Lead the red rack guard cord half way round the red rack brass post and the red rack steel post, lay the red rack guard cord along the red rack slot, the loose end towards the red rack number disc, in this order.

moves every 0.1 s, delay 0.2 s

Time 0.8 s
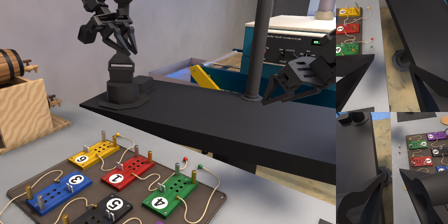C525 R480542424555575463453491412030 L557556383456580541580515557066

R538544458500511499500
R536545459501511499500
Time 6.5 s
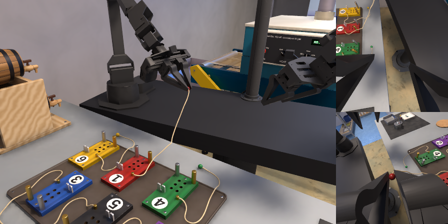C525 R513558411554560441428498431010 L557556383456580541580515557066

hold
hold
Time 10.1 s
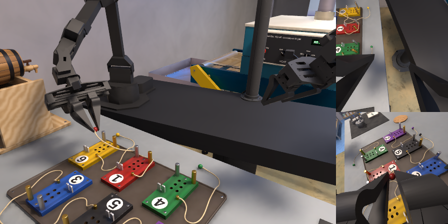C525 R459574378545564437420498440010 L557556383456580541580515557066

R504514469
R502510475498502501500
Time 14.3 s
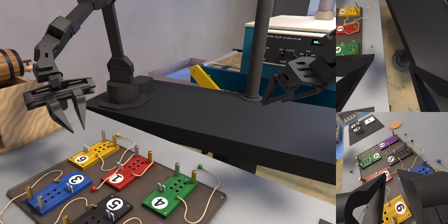C525 R451568374547562437419501441022 L557556383456580541580515557066

hold
hold
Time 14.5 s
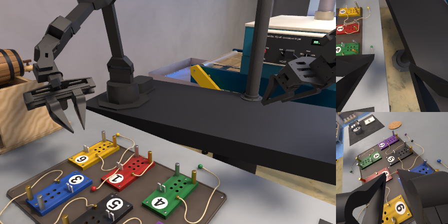C525 R451568374547562437419501441022 L557556383456580541580515557066

hold
hold
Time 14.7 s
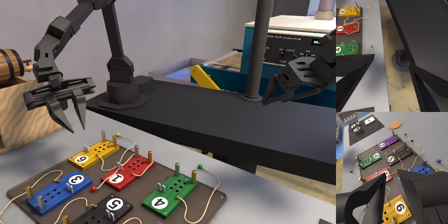C525 R451568374547562437419501441022 L557556383456580541580515557066

hold
hold
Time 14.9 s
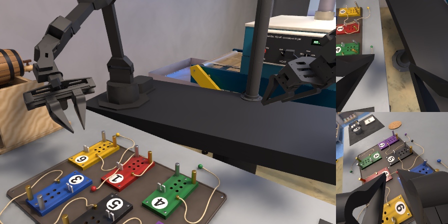C525 R451568374547562437419501441022 L557556383456580541580515557066

hold
hold
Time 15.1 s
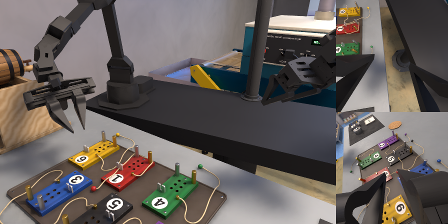C525 R451568374547562437419501441022 L557556383456580541580515557066

done
